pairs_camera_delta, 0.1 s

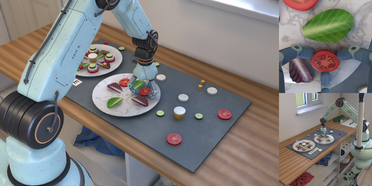R 25 -1 1289, 2 78 63, 100 -6 5, 46, tips 0 -33 136, 27 15 133, -26 15 133. Base. Camera 829, -2 -78 -63

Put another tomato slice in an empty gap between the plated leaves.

position x=+0 y=+4 z=+3 grip=-15 thumb thumb_x=+0 thumb_y=+2 thumb_z=-1 index index_x=-2 index_y=-2 index_z=-1 middle middle_x=+2 middle_y=-1 middle_z=-1 | base forward=+0 left=+0 turn_left=+0.0
